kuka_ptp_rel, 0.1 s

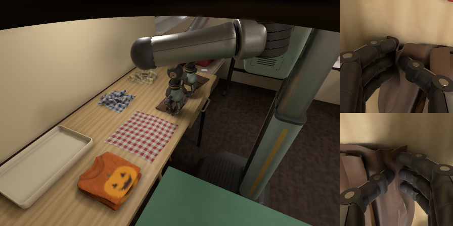R joints 82 24 -114 110 -67 -17 -3, 402 -91 799, 1 0 -100, -100 3 -1, 4, tips 0 -11 145, 23 10 147, 0 11 147, -23 11 146. L joints 81 27 -112 110 -68 -17 -10, 410 103 798, 1 0 -100, 100 -4 1, 5, tips 0 11 145, 23 -10 146, 0 -12 146, -23 -10 146. Torso joints 765. Base. Camera 92 842 1446, 32 -70 -64, -91 -42 1

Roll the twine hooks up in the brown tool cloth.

R: GRIP(0.0)
R: SET_thumb({thumb_x 0.0, thumb_y 2.0, thumb_z -0.2})
R: SET_index({index_x 0.0, index_y -1.2, index_z 0.1})
R: SET_middle({middle_x 0.0, middle_y -2.3, middle_z 0.0})
R: SET_ring({ring_x 0.0, ring_y -2.7, ring_z -0.1})
L: GRIP(0.5)
L: SET_thumb({thumb_x 0.0, thumb_y -2.1, thumb_z 0.1})
L: SET_index({index_x 0.0, index_y 1.1, index_z 0.0})
L: SET_middle({middle_x 0.0, middle_y 1.1, middle_z 0.1})
L: SET_ring({ring_x 0.0, ring_y 1.8, ring_z 0.1})
